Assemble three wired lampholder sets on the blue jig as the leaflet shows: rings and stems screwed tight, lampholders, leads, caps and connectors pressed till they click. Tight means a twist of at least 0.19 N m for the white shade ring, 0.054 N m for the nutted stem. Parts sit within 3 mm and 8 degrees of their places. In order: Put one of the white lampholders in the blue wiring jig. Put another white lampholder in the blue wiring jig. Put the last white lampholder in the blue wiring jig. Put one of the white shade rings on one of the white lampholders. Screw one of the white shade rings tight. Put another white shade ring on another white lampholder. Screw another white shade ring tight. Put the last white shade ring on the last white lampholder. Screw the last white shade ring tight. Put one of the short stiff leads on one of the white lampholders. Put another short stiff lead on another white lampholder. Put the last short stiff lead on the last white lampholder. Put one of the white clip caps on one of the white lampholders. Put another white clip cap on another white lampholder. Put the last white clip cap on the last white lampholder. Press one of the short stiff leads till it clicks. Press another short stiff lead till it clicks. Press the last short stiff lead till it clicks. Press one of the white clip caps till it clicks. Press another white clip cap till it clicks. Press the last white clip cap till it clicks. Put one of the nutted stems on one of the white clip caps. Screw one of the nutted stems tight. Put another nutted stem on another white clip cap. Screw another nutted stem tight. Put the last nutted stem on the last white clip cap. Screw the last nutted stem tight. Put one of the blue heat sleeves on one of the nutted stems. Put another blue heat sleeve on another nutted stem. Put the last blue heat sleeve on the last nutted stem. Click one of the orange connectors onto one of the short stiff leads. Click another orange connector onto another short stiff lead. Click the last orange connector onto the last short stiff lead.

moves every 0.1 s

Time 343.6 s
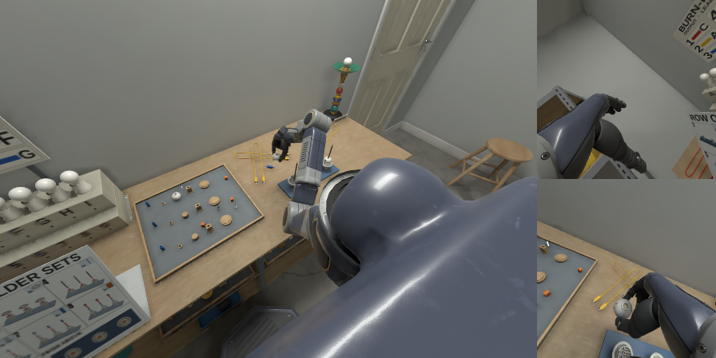C549 R512630397477597487451500587020t515522624i515570625m507545563r490543556l478542551e524620316 L356579216426562475564577499096t515512623i521394624m504394625r487393622l472396602e432625179 E457549

R551485517
R552485516
R552486515
R552485515
R549487514500499499500
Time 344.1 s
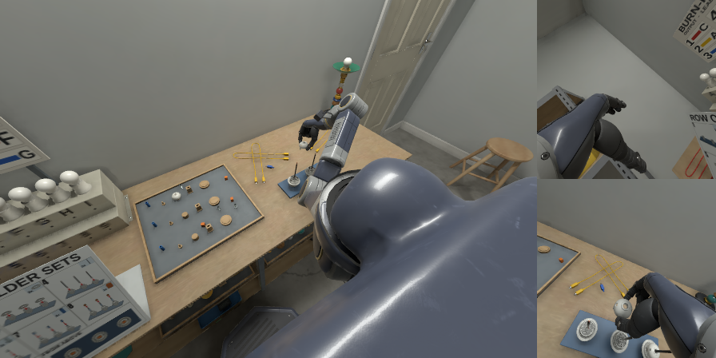C549 R540622407477596487451500587020t515522624i515570625m506545563r490543556l478542551e536609330 L356579216426562475564577499096t515512623i521394624m504394625r487393622l472396602e431625179 E457549

R543490513
R532499510
R517511505
R506514501
R501508499
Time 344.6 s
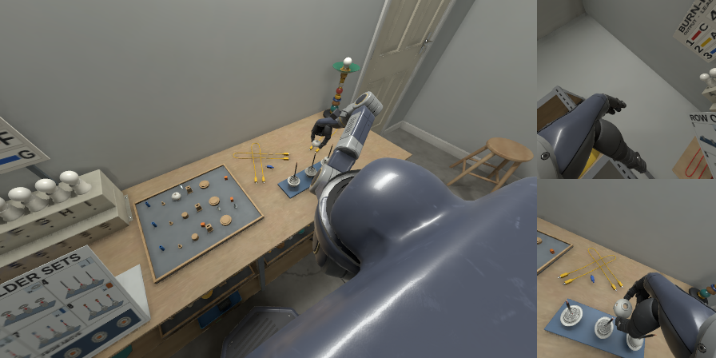C549 R551625411478597486450501587020t515522624i515570625m506545563r490543556l478542551e544602334 L356579217426562475564577499096t515512623i521394624m504394625r487393622l472396602e431625178 E457549

hold
hold
hold
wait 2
R499498498
hold
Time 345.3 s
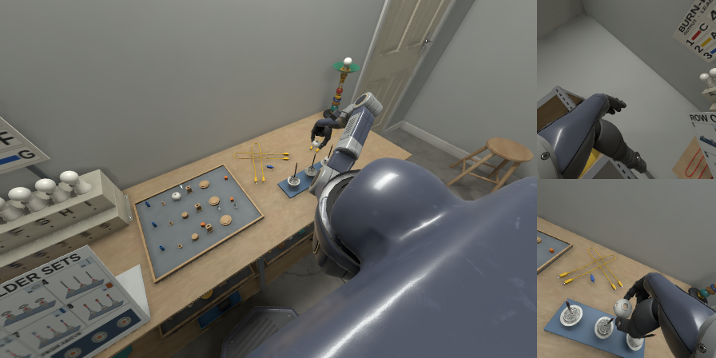C549 R551625410478597487450501587020t515522624i515570625m507545563r490543556l478542551e544603334 L356579217426562475564577499096t515512623i521394624m504394625r487393622l472396602e431625179 E457549

R499499498
hold
hold
R501506491500503501500
R502514484500505501500
R502519487
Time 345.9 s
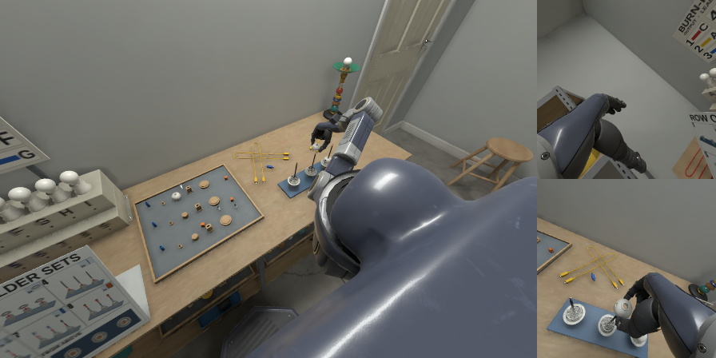C549 R552629407477596487453500588020t515522624i515570625m507545563r490543556l478542551e543607331 L356579216426562475564577499096t515512623i521394624m504394625r487393622l472396602e431625178 E457549

R501519495
R500521499
R500522499
R501524499
R501527499
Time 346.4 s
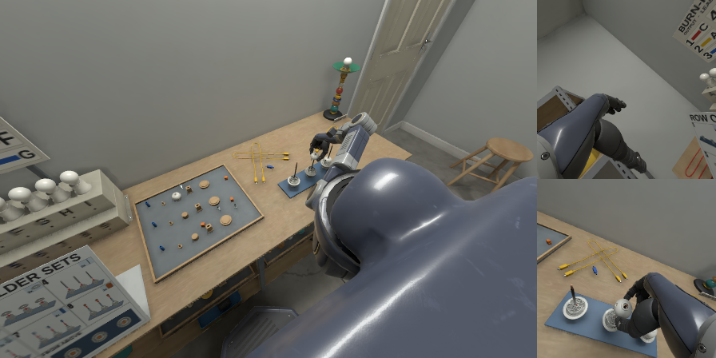C549 R552641406477596487454500589020t515522624i515570625m507545563r490543556l478542551e542611327 L356579217426562475564577499096t515512623i521394624m504394625r487393622l472396602e431625179 E457549

R500531499
R499533500
R499528499
R500520499
R501512499
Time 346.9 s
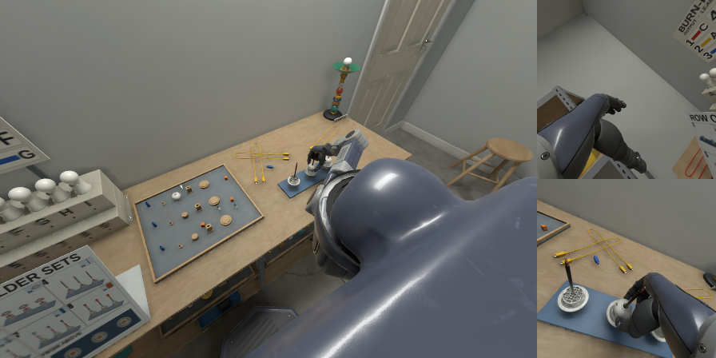C549 R552657406477596487454501589020t515522624i515570625m506545563r490543556l478542551e542613325 L356579217426562475564577499096t515512623i521394624m504394625r487393622l472396602e431625179 E457549

R500508499
R500504499
hold
hold
Rt501505499i500496499
